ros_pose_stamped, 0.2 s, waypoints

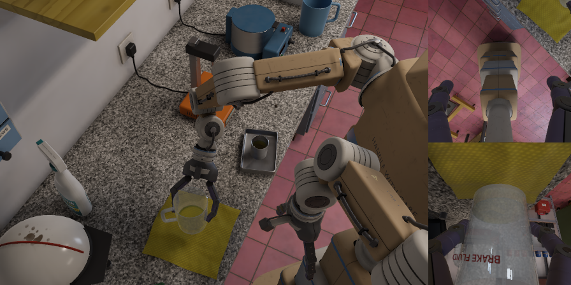R 450 -237 116, 40 58 -71, -82 57 1, 76, tips 0 -48 146, 0 45 146. L 284 -15 302, 0 0 -100, 0 -100 0, 126, tips 0 75 146, 0 -74 147. Camera 551 275 1150, -18 -56 -81, -95 31 0
right_pose: {position: {x: 0.4499, y: -0.2371, z: 0.1156}, orientation: {x: -0.429, y: 0.819, z: 0.180, w: 0.336}}
right_gripper: {position: 0.0762}
right_thumb: {thumb_x: 0.0000, thumb_y: -0.0476, thumb_z: 0.1460}
right_index: {index_x: 0.0000, index_y: 0.0453, index_z: 0.1465}
left_pose: {position: {x: 0.2841, y: -0.0145, z: 0.3022}, orientation: {x: -1.000, y: 0.000, z: 0.001, w: 0.001}}
left_gripper: {position: 0.1261}
left_thumb: {thumb_x: 0.0000, thumb_y: 0.0746, thumb_z: 0.1460}
left_index: {index_x: 0.0000, index_y: -0.0740, index_z: 0.1466}

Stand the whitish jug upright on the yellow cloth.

right_pose: {position: {x: 0.4515, y: -0.2365, z: 0.0853}, orientation: {x: -0.430, y: 0.818, z: 0.181, w: 0.336}}
right_gripper: {position: 0.0613}
right_thumb: {thumb_x: 0.0000, thumb_y: -0.0254, thumb_z: 0.1434}
right_index: {index_x: 0.0000, index_y: 0.0125, index_z: 0.1400}
left_pose: {position: {x: 0.2841, y: -0.0151, z: 0.3022}, orientation: {x: -1.000, y: 0.000, z: 0.001, w: 0.001}}
